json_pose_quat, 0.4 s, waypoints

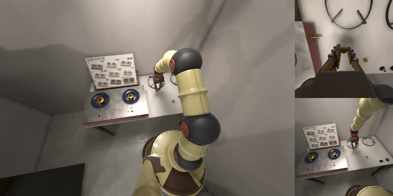R 615 99 120, 2 -7 -100, 25 -96 7, 23. Base. Camera 44 195 956, 48 1 -88, 3 -100 0
{"arm": {"position": [0.615, 0.099, 0.120], "rotation": [0.037, 0.991, 0.128, 0.004], "gripper": 0.023}, "base": [0.000, 0.000, 0.000]}

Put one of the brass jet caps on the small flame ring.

{"arm": {"position": [0.574, 0.242, 0.144], "rotation": [0.032, 0.991, 0.127, 0.003], "gripper": 0.000}}
